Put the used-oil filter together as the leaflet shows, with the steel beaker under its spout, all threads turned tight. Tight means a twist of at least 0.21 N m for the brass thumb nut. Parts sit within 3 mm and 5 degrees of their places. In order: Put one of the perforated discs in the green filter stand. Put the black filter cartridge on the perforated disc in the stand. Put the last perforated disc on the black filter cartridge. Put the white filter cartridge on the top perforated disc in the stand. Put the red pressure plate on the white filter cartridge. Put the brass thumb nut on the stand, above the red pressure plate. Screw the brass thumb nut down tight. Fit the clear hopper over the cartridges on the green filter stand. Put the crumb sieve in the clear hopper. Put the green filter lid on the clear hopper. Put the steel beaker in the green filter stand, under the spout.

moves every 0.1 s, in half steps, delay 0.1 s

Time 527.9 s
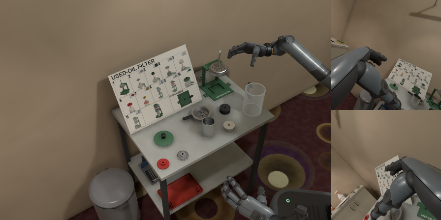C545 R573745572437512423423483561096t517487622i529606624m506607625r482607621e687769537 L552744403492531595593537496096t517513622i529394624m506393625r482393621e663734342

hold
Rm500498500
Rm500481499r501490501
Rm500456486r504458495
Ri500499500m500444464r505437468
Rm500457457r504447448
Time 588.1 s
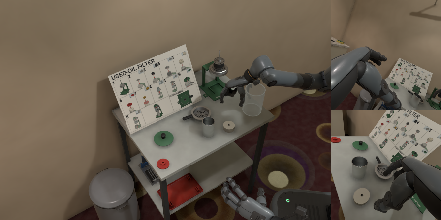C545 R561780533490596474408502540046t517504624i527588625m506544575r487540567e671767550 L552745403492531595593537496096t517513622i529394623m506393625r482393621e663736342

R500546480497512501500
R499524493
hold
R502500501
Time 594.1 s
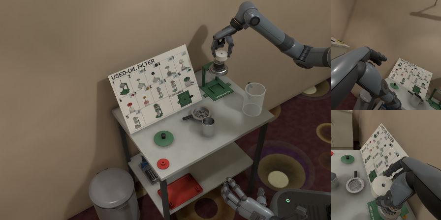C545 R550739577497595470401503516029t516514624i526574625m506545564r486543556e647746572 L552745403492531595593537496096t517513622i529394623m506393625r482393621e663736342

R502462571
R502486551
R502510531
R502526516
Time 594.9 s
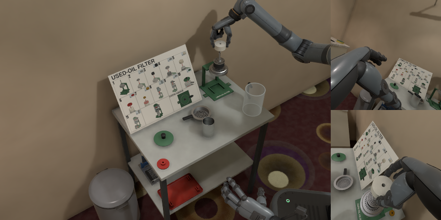C545 R550739592497595470401503516029t516514624i526574625m506545564r486543556e645740576 L552745403492531595593537496096t517513622i529394623m506393625r482393621e663736342

hold
hold
R500506500
R500512500
R501514498
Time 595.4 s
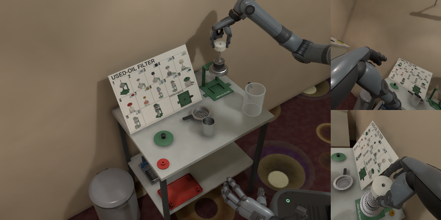C545 R550740592497595470401502517029t516514624i526574625m506545564r486543556e645741575 L552745403492531595593537496096t517513622i529394623m506393625r482393621e663736342

R501512498
R500512500
R500510500
R500506500
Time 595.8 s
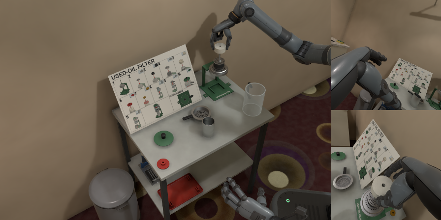C545 R550743592497595470401502517029t516514624i526574625m506545564r486543556e646742575 L552745403492531595593537496096t517513622i529394623m506393625r482393621e663736342

Rt504520497
hold
hold
R500512500
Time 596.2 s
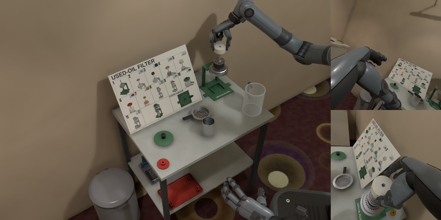C545 R550743592497595470401502517029t517514624i526574625m506545564r486543556e647742575 L552745403492531595593537496096t517513622i529394623m506393625r482393621e663736342

R500528500t504521497i498480495
R502536501
R502538501
R500542500t503522496 L499500502
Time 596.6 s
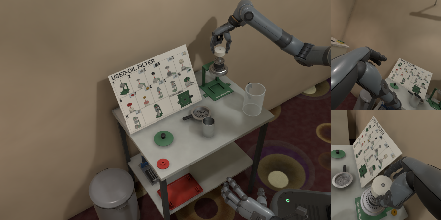C545 R550749592497595470401502517028t517514624i526574625m506545564r486543556e648744574 L552745402492531595593537496096t517513622i529394623m506393625r482393621e663736342

R500530500
R500520500t503521497
R500514500
hold
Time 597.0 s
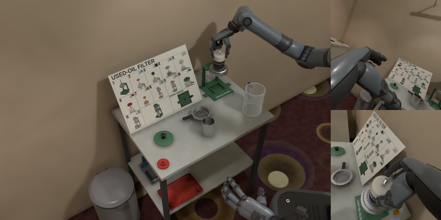C545 R550755592497595470401502517029t517514624i526574625m506545564r486543556e650747572 L552745403492531595593537496096t517513622i529394623m506393625r482393621e663736342

Rt503515498i499485497
Rt501505499i500495499
Rt500499500i500501500
Rt500499500i500501500
Rt500499500i500502500
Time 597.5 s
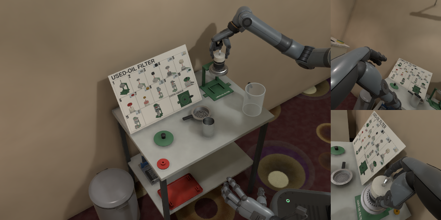C545 R550755592497595470401502517031t517512624i526575625m506545564r486543556e650747572 L552745403492531595593537496096t517513622i529394623m506393625r482393621e663736342

Rt500498500i500502500
Rt500495500i501507500m500500502r500499502
Rt500492500i501510500m500499506r500499505
Rt500495500m500498507r500497506
Rt500499500m500499507r500498507
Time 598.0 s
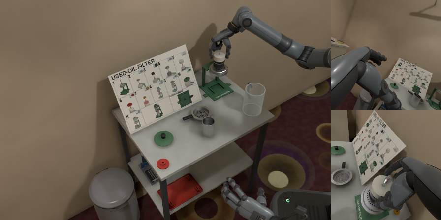C545 R550755592497595470401502517041t517506624i527584625m506544567r487542559e650747572 L552745403492531595593537496096t517513622i529394623m506393625r482393621e663736342

R500496500i500501500m500500506r500499505
R500480504r500500504
R502462510
R503448514
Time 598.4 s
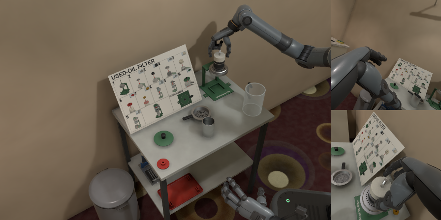C545 R550752593497595470401502517042t517506624i527586625m506543574r487540565e649746573 L552745403492531595593537496096t517513622i529394623m506393625r482393621e663736342

R502440516r500500501
R502444516
R502458512
R500478504
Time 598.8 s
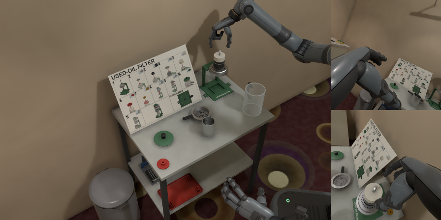C545 R550741596497595470401502516042t517506624i527586625m506544574r487540567e646741576 L552745403492531595593537496096t517513622i529394623m506393625r482393621e663736342

hold
R500500500
hold
R500498500
R498486495
R495472487
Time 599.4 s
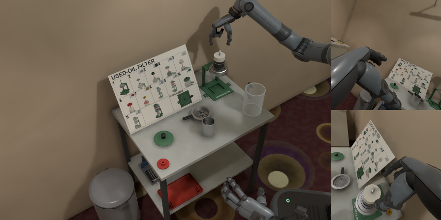C545 R550739596497595470401502516042t517506624i527586625m506544574r487540567e645739576 L552745403492531595593537496096t517513622i529394623m506393625r482393621e663736342

R490462467
R489454450
R492450442
R496452444
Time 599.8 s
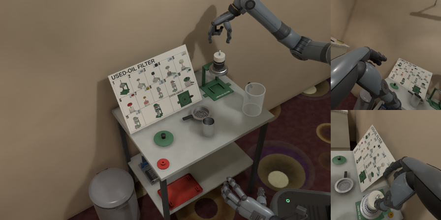C545 R549731590497595470401503517042t517506624i527586625m506544574r487540567e642737577 L552745403492531595593537496096t517513622i529394623m506393625r482393621e663736342

R498470455
R496488468
R498498484
hold
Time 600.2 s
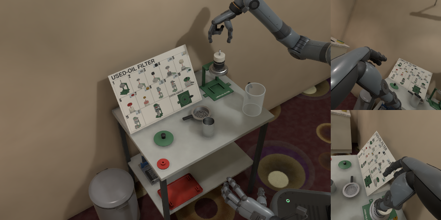C545 R548724580497596470401502517042t517506624i527586625m506544574r487540567e640736576 L552745403492531595593537496096t517513622i529394623m506393625r482393621e663736342

R500500500
hold
B501500500
B510500500
B525500500
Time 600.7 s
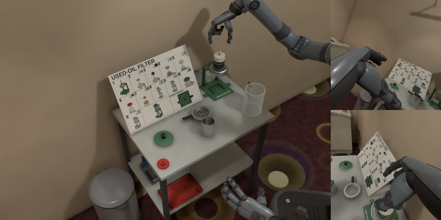C545 R548724579497595470401502517042t517506624i527586625m506544574r487540567e640736576 L552745403492531595593537496096t517513622i529394623m506393625r482393621e663736342

B537500500
B542500500
B537500500
B523500500
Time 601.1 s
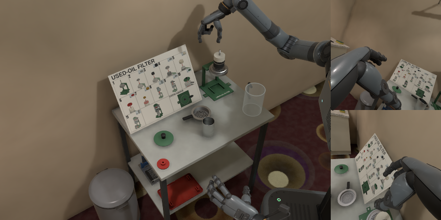C545 R533724581497595470401503517042t517506624i527586625m506544574r487540567e626736578 L537745405492531595593537496096t517513622i529394623m506393625r482393621e649736344

hold
hold
hold
hold
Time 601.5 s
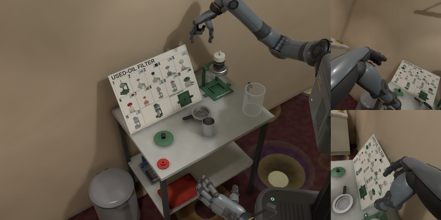C545 R528724582497595470401502516042t517506624i527586625m506544574r487540567e620736579 L532745406492531595593537496096t517513622i529394623m506393625r482393621e643736345

hold
hold
hold
hold
